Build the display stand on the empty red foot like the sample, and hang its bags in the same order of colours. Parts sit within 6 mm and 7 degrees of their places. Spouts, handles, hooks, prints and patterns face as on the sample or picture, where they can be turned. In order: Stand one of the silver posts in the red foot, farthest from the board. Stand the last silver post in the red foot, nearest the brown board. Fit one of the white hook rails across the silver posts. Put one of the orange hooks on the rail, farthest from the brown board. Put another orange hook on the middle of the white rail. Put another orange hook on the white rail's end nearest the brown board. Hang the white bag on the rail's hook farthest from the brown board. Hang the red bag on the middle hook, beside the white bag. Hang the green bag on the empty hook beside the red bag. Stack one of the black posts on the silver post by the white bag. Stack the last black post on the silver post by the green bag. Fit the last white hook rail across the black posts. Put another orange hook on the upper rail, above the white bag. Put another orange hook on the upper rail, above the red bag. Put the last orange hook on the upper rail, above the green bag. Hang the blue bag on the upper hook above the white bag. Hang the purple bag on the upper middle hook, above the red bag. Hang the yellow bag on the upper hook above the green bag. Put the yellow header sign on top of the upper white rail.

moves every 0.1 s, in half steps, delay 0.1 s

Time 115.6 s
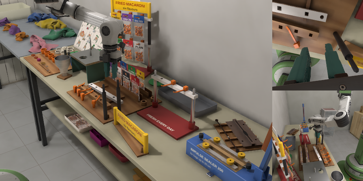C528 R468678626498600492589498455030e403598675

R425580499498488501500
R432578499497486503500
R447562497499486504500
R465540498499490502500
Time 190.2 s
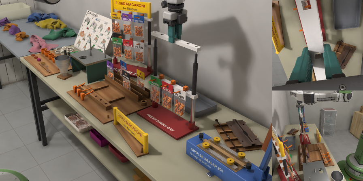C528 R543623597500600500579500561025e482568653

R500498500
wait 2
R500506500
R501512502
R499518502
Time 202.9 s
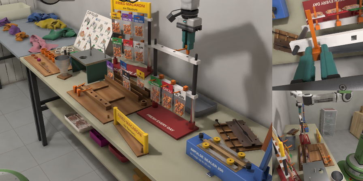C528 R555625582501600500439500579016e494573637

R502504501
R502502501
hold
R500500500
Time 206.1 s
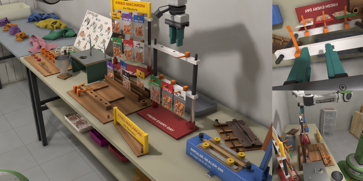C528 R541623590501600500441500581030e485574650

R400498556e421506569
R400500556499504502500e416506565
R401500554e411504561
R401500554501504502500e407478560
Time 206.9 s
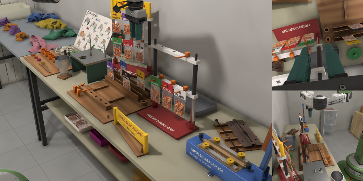C528 R499624613500600500444500583030e447573676

R418558547
R422570544499502502500
R426576541
R428578539500502500500
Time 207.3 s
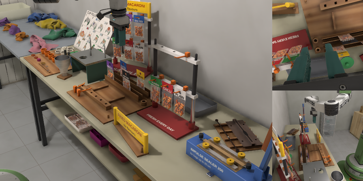C528 R481635623500600500446500584030e422580681

R431578538500504500500
R431578538
R430578540502502501500
R430578540502502501500
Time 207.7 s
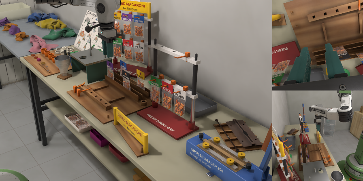C528 R466653632500600499448501586030e397587678

R430578540
R430578540500502500500
R428578539
R428578539500502500500
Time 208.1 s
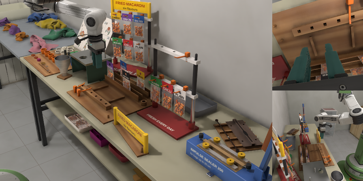C528 R451670640500600500449500586030e377589670

R431578538500504500500
R430578540
R431578538
R433574537502502501500
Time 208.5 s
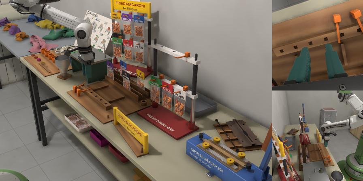C528 R436687649500600500451500587030e364590663

R445560530
R462540522500502500500
R480522513
R492510506
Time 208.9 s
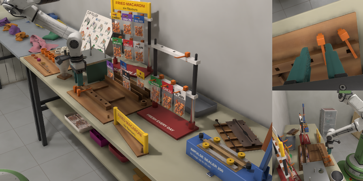C528 R424700655500600500452500588030e358591658

R498504501
hold
hold
hold
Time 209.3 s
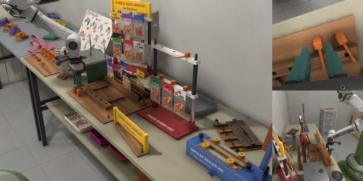C528 R423701656500600500453500588030e358591658

R503500503496500505500
R507504504495498509500
R505516504493496510500
R499526498492494512500
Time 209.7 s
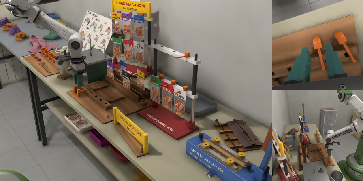C528 R424702657496600498452500588030e361592659

R495536496495496509500e514536494
R495540496e497546474
R497532497e495538476
R498520499
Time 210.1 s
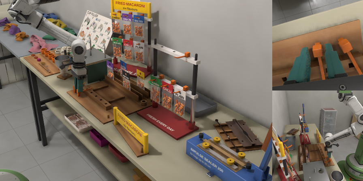C528 R423710656491599494450501586030e364599658

hold
hold
R501500498500500500470
hold
hold
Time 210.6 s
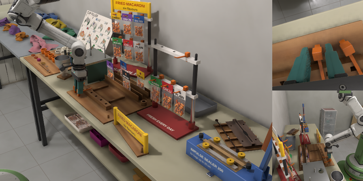C528 R423712656491599494450500586030e364602657

R500498500
hold
hold
hold
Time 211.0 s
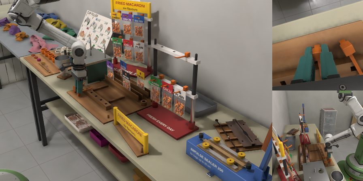C528 R423712656491599494450500586016e364602657

hold
Re491510487
R500500500e479530465
Re472546446
Re474552438
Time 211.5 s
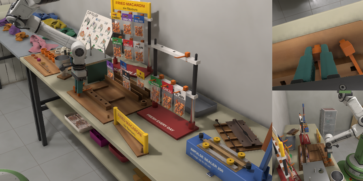C528 R423712656491599494450501586016e362604653

Re479552436
Re486552435
Re492540450
hold
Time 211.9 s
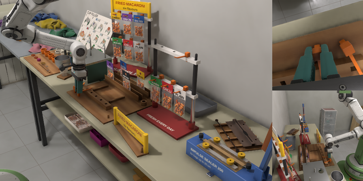C528 R423712656491599494450501586016e357615640

hold
hold
R500486500
R501470498
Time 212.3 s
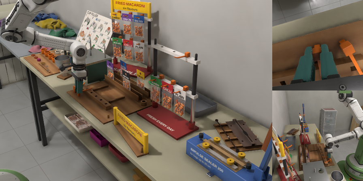C528 R423711656491599494450500586016e357618637

R509442496500506500500
R521418492499516498500
R539402480497530497500
R559396469497544497500
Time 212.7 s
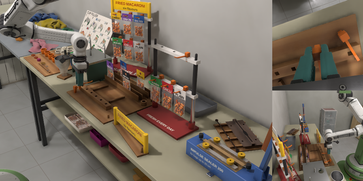C528 R426698655492600495457501590016e355613640

R576396462497554497500
R585400458495560496500
R588402457495564494500
R590404456495564494500
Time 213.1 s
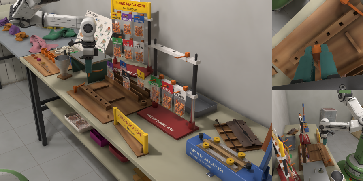C528 R442676647492600495496504600016e363605654

R590404456497564495500
R590404456497564497500
R588402457497562497500
R590404458497562495500
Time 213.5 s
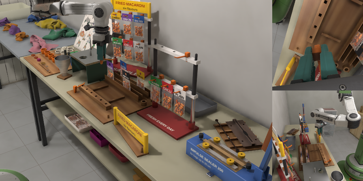C528 R461655638493600497542506591016e385599670

R590404458497564495500e638422549
R590404456497564495500e639412537
R593406454497564495500e637426517
R595412453497566497500e630442503
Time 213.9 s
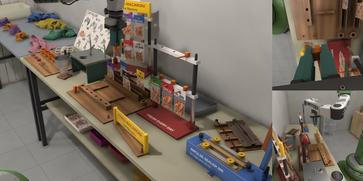C528 R480634628495600498578505562016e414584680

R600430452497570497500e631452486
R602452451497572495500e622466475
R602476451497572495500e611476468
R602492451499572496500
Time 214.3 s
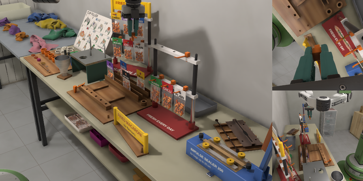C528 R501621618496600498599504515016e442574678

R602500451499574496500
R602500451499574496500
R602502451499572496500
R601502453501570496500e581488443
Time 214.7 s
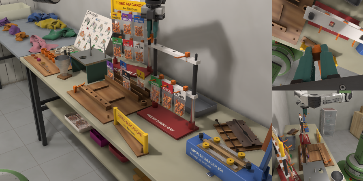C528 R522621607497600499592502461016e464571668

R592506458501564496500e570484446
R575510466501556496500
R552518478501538496500
R531518488501522498500
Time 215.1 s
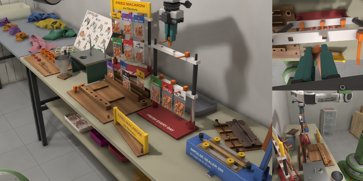C528 R540622599499600500566501425016e480569656

R514516494501510498500
R507508498499504498500
hold
R499500502500500500500
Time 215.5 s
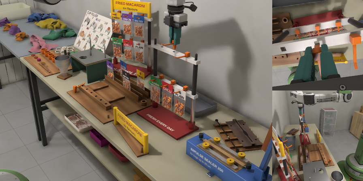C528 R543625597500600500561500421016e482570653

hold
hold
R500506500
R500512500
R500518500
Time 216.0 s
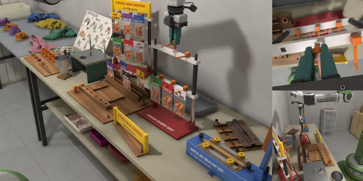C528 R543626598500600500561500421016e482570653

R500520500
R498524499
R498524499
R500522500
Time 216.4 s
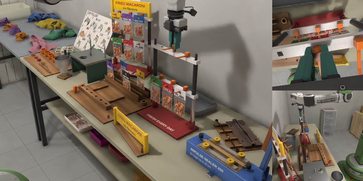C528 R543630598500600500561500421016e482573653

R500516500
R500510500
hold
hold
R498502499500500500514
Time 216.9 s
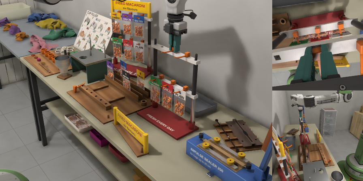C528 R543633598500600500561500421016e482575653

hold
hold
hold
R500500500
hold
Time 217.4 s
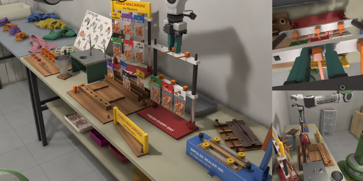C528 R543634598500600500561500421030e482576653

R500492500
R500478500
R496464501e501474502
R489452503
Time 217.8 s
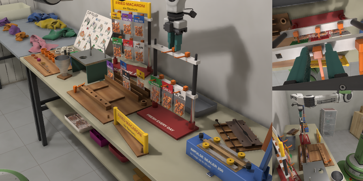C528 R543631598500600500561500421030e482575653

R471458506
R447480510500498500500
R423500515500496500500
R404510522499494502500e440510549
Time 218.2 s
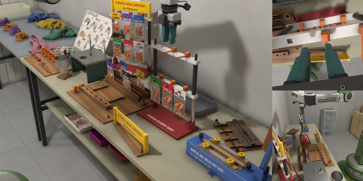C528 R535624599501600500562500421030e478570657

R398520528499494502500e428510554
R398530535e420520552
R405540541500496500500
R412550545499494502500
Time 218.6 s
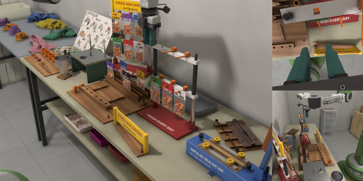C528 R514629606501600500564500423030e463573668

R417556549501494502500
R418560551501496502500
R418560553500496500500
R416558552500494500500e385522523
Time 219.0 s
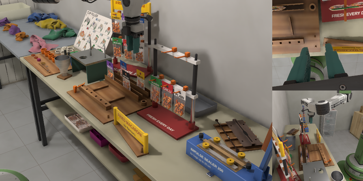C528 R496642616500600500567500426030e443581676

R416558551500494500500e385514514
R418560551499496502500
R418560551499496502500
R418558551500494500500
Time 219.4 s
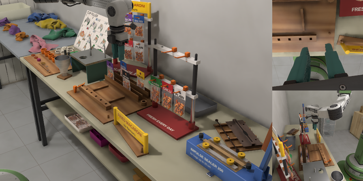C528 R478655628500600500570500429030e418585680

R418558553500494500500
R418558553500496500500
R418560551500496500500
R416560551502494501500
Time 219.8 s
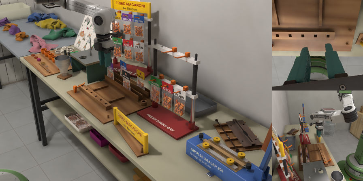C528 R461667639500600500573500431030e393586677

R418558553502494501500
R418558553500496500500
R418560553499496502500
R418560551500494500500
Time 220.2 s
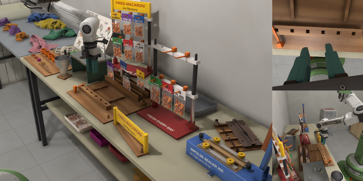C528 R443680650500600500575500434030e374584670

R420560552e440502462
R420562552500496500500
R426558545
R436548540
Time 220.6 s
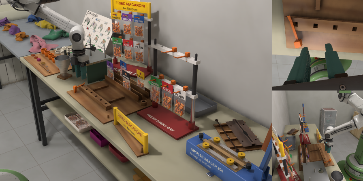C528 R426694661500600500577500436030e361584663

R452536530
R470524518
R487512509
R494504505
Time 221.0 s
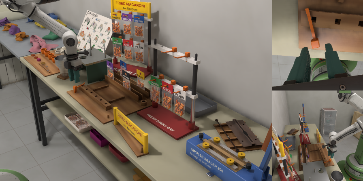C528 R417701666500600500577500437030e357585659

hold
hold
hold
R499508502500498500500
R499520504500496500500
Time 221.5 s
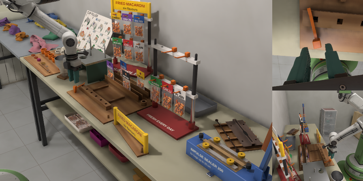C528 R416701667500600500577500437030e357585659

R501534504
R502544501
R500538500
R500526500
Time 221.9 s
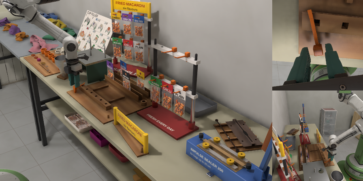C528 R416709667500600500578500438030e359590659

R500512500
hold
hold
R498498499500500500470
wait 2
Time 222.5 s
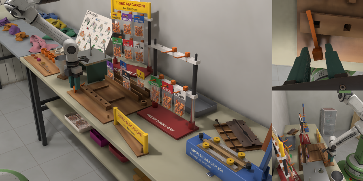C528 R416711667500600500578500438030e360592659

hold
hold
hold
hold
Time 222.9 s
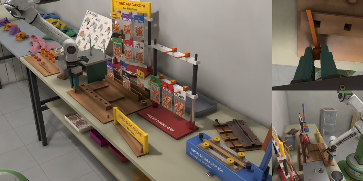C528 R416711667500600500578500438016e360592659

hold
R500488500
R500472500
R502446499500498500500e484468499
R507422498500494500500
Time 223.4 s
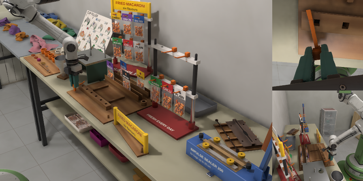C528 R416707667500600500578500438016e359590659

R517404491500484500500
R530396482500474500500
R546394470500460500500
R561396462500448500500
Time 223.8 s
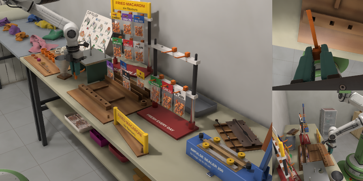C528 R421687665500600500587500450016e355579659

R574400455499442502500
R579404450499442502500
R582406449500442500500
R584406449498442499500
